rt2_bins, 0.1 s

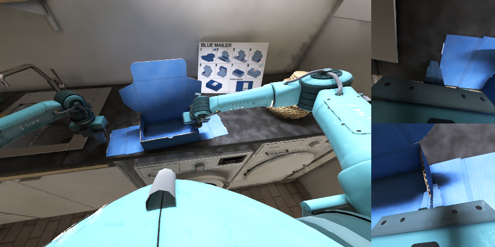R 524 -104 19, 45 5 -89, 8 -100 -1, 3. L 477 311 26, -2 -1 -100, -1 -100 1, 0. Base. Head -8 47. Camera 107 -11 478, 68 -9 -73, -14 -99 0

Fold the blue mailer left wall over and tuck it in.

0 128 128 128 128 128 128 254 128 128 123 128 128 127 255 128 128 128 128 128
